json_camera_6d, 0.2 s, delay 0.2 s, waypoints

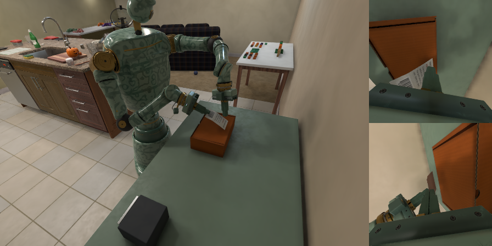R 113 -52 858, 87 48 -13, -28 67 68, 0. L 201 -46 856, 13 93 34, 70 15 -70, 0. Base. Camera 638, -5 -80 -60
{"right": {"position": [0.113, -0.052, 0.858], "rotation": [-0.415, 0.559, -0.718, -0.277, 0.674, 0.685], "gripper": 0.000}, "left": {"position": [0.201, -0.046, 0.856], "rotation": [0.701, -0.325, 0.634, 0.701, 0.154, -0.696], "gripper": 0.000}, "base": [0.000, 0.000, 0.000]}

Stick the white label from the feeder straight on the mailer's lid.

{"right": {"position": [0.119, -0.052, 0.871], "rotation": [-0.424, 0.559, -0.713, -0.271, 0.673, 0.689], "gripper": 0.000}, "left": {"position": [0.200, -0.046, 0.856], "rotation": [0.703, -0.325, 0.633, 0.699, 0.150, -0.699], "gripper": 0.000}, "base": [0.000, -0.001, 0.000]}
